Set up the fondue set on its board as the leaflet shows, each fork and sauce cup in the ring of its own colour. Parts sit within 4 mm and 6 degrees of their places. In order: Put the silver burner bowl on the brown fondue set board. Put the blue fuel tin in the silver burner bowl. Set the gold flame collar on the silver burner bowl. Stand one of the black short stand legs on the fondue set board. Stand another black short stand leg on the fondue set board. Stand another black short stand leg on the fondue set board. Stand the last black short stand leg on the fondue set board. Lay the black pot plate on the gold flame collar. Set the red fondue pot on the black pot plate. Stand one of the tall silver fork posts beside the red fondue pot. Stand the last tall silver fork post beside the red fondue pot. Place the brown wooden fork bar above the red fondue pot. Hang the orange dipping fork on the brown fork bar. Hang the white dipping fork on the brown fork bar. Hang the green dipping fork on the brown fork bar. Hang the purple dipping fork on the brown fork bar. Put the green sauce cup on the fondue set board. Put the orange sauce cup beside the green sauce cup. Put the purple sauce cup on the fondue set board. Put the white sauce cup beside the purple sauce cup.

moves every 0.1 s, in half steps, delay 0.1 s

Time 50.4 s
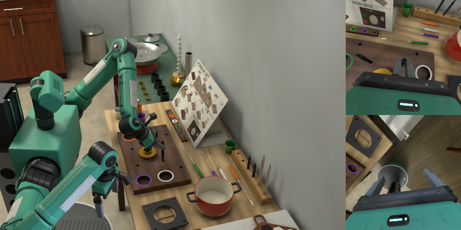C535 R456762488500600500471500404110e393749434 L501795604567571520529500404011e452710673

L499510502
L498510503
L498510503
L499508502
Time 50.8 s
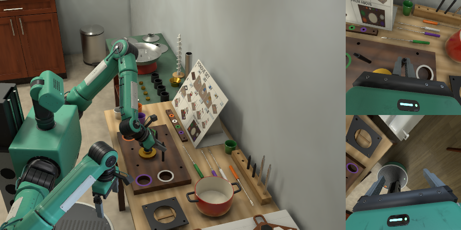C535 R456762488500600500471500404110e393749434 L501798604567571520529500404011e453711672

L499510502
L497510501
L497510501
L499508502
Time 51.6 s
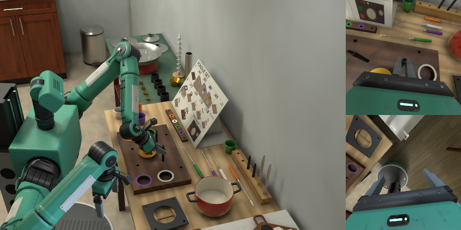C535 R456762488500600500471500404110e393749434 L501802604568571520528500404011e455713671

Le499498490
hold
hold
L498500503500500500515
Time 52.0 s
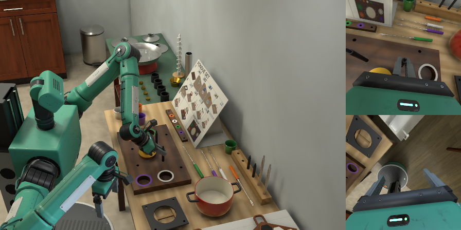C535 R456762488500600500471500404110e393749434 L501803604568571520529500404011e455713670

hold
hold
hold
L497496501
L497482501
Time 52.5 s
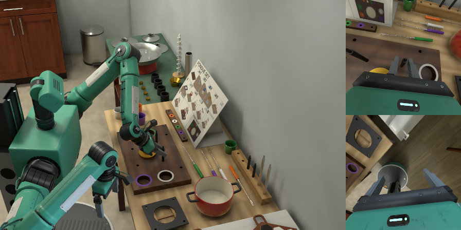C535 R456762488500600500471500404110e393749434 L501804604567571520529500404026e455713670

L499462502
L499436502
L499418502
L499428502e469476516
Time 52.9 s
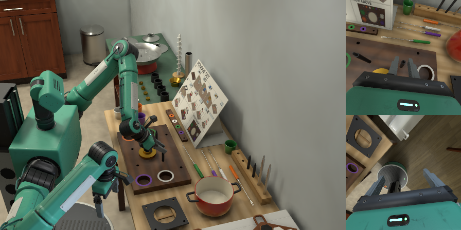C535 R456762488500600500471500404110e393749434 L501796604567571520529500404026e452710673

L499452502
L499476502
hold
hold
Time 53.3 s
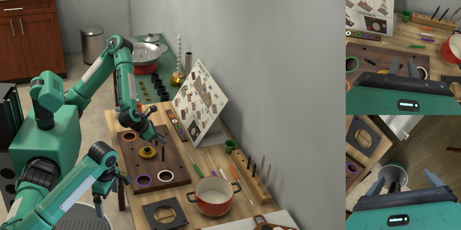C535 R456762488500600500471500404110e393749434 L501785604567571520528500404026e447706676

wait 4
L499500502
hold
hold
hold
B504500500
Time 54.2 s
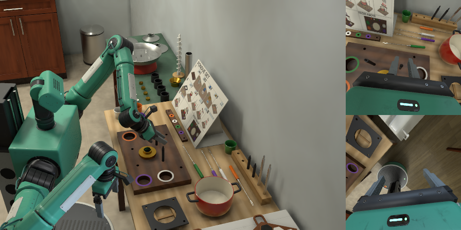C535 R456762488500600500471500404110e393749434 L501785604567571520529500404026e447707676

B516500500
B530500500
B538500500
B537500500
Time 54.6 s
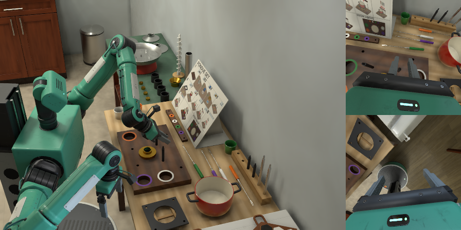C535 R461762488501600500471500404110e400748434 L507785604568571520529500404026e454707675

B527500500
hold
hold
hold
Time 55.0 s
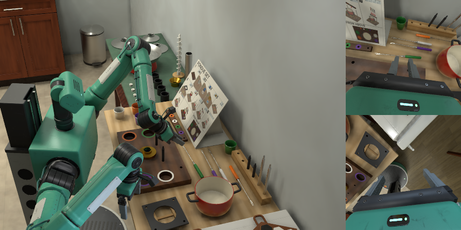C535 R475762487500600500471500404110e411749433 L521786603567571520529500404026e465706675

hold
hold
hold
hold
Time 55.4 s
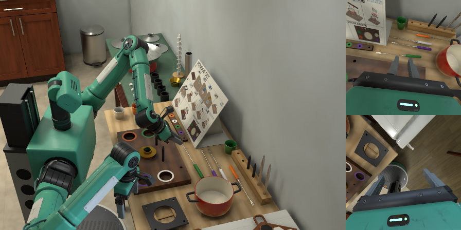C535 R474762487500600500471500404110e411749433 L519785603567571520529500404026e465707675

hold
hold
hold
R510502514499498497460 L495496516501502503500
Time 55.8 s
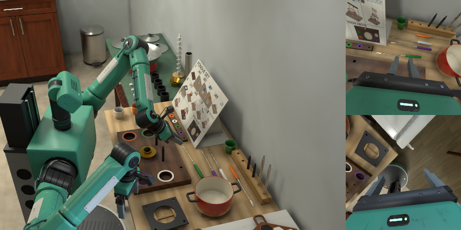C535 R473762487500600500471500404110e411749433 L519785603568571520529500404026e465707675

R525506525500496496460 L489494536500506507500
R545514545500494493460 L484490563500510512500
R565520562500490488460 L477488585499514516500e464522610
R576522571500488486467 L474486597498516518500e450530625
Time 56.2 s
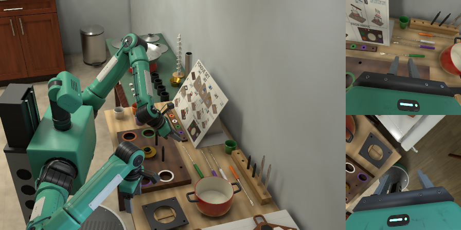C535 R479764492503600500474501404069e415745435 L517784610565574518524502403026e462708685

R578522571500488486500 L474484602499518521500e443540625
R578524571500490486500 L473484599501518522500
R578526571501490484500e560464540 L473484599502516520500
R580526572501488484500e561468543 L472484601502516520500
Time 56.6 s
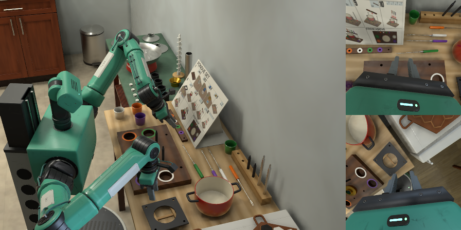C535 R496769507513599500482502402036e427737442 L512781632555583509511504401026e450717712

R578524571502488485500e564474545 L472484601499518521500e448582595
R580524572502488485500 L472484601499518521500e453592586
R580524572501488484500 L474486602502516520500
R578524571500488486500 L472484601502516520500
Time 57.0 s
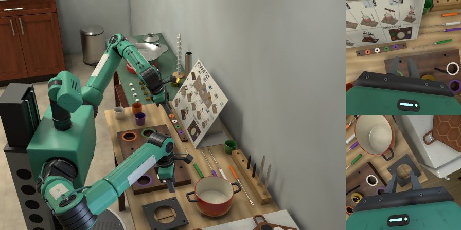C535 R514775523523597502491504400036e440731452 L506778654542591502497503400026e437734733

R580524569500488486500 L472482601502516520500
R580524569501488484500e564496557 L472482601502518520500
R580524569501488484500e561498557 L473482599502518520500
R578522571501488484500e562504560 L473482596502516520500
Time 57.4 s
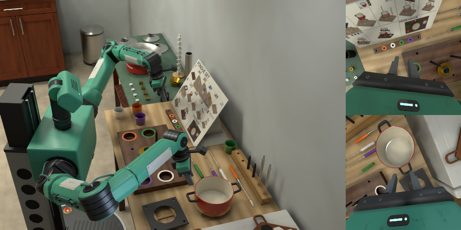C535 R532781538533594504501504400036e455729464 L500775676529596497483502401026e426749744

R578524571502490485500e560508562 L474482590503514518500
R580524569502490485500 L480486570503510514500
R580522569501488484500 L487490544504506509500
R578522568501488484500 L494492520504504505500
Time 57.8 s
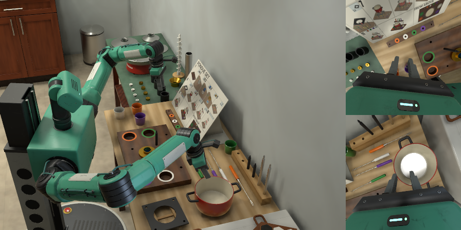C535 R549786554542591508509504401036e468730477 L495772695516599495472499404026e420758748

R580522569501488484500
R580522569501488484500
R580522569501488484500e547528575
R578522568501490484500e544530577
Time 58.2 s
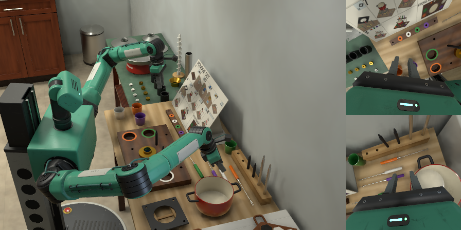C535 R567792569550586512519502402036e479736492 L494771698513599496470500404026e419759748

R574520566501490487500e540538575
R561516553500490488500e533536563
R547510539502494489500
R527504521503496492500
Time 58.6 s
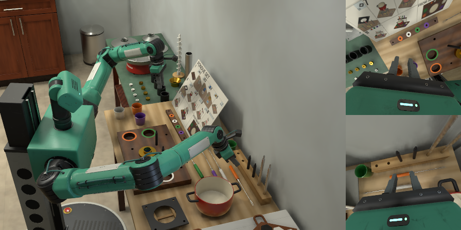C535 R582797583557581516527500404036e487743507 L495771698513599496471500404026e419758748

R514502509500498496500
R505498503
hold
hold
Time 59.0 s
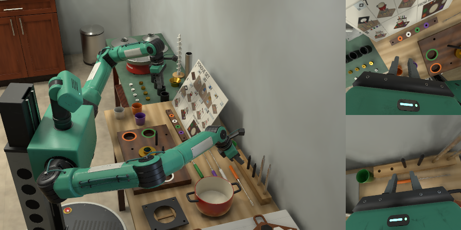C535 R587798587559579517529500404036e489745511 L494771697513599496471500404026e419758748

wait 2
R498498496
R499498494 L499498494
R499498494 L497496493
hold
